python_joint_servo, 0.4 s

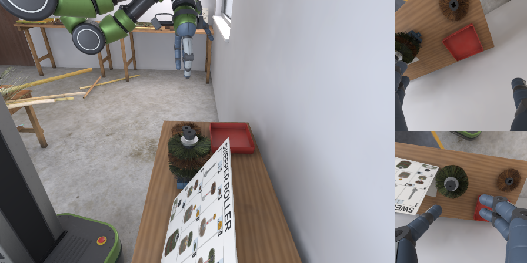R joints -44 52 53 -42 -112 -87, 588 180 399, 0 -1 -100, -46 89 0, 56, tips 0 -38 146, 12 35 147, -12 36 147. L joints 31 17 112 -11 -85 -136, 558 491 408, 35 -13 -93, 34 94 0, 126, tips 0 85 140, 12 -84 141, -12 -84 141. Torso joints 839. Base. Camera 776 -434 601, -19 82 -54, 97 25 3
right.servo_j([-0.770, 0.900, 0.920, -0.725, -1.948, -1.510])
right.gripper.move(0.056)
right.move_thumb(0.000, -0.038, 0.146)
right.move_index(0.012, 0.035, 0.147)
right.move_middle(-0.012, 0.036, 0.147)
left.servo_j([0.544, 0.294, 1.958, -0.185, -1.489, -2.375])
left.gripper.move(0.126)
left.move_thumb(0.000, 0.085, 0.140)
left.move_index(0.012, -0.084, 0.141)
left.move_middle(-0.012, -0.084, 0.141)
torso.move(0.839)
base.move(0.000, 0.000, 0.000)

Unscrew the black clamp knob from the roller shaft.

right.servo_j([-0.769, 0.879, 0.967, -0.731, -1.964, -1.526])
right.gripper.move(0.049)
right.move_thumb(0.000, -0.033, 0.145)
right.move_index(0.012, 0.032, 0.146)
right.move_middle(-0.012, 0.032, 0.146)
left.servo_j([0.540, 0.285, 1.982, -0.189, -1.499, -2.375])
left.move_index(0.012, -0.085, 0.141)
left.move_middle(-0.012, -0.085, 0.141)
base.move(0.010, 0.031, -0.087)
